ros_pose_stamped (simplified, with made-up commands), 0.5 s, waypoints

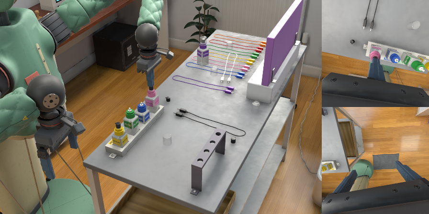R 522 -444 287, 0 0 -100, 0 -100 0, 110. L 539 166 157, 1 0 -100, -17 -99 0, 0. Base. Camera 1051 -1091 998, -29 76 -58, 95 32 -4
right_pose: {position: {x: 0.5217, y: -0.4442, z: 0.2874}, orientation: {x: 1.000, y: 0.000, z: 0.000, w: 0.000}}
right_gripper: {position: 0.1100}
left_pose: {position: {x: 0.5387, y: 0.1656, z: 0.1569}, orientation: {x: -0.996, y: 0.084, z: -0.003, w: 0.001}}
left_gripper: {position: 0.0000}
base: {forward: 0.0000, left: 0.0000, turn_left: 0.000}

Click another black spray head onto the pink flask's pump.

right_pose: {position: {x: 0.5241, y: -0.4439, z: 0.2864}, orientation: {x: 1.000, y: 0.000, z: -0.001, w: 0.001}}
left_pose: {position: {x: 0.5394, y: 0.1656, z: 0.1494}, orientation: {x: -0.996, y: 0.084, z: 0.001, w: 0.000}}
left_gripper: {position: 0.0001}
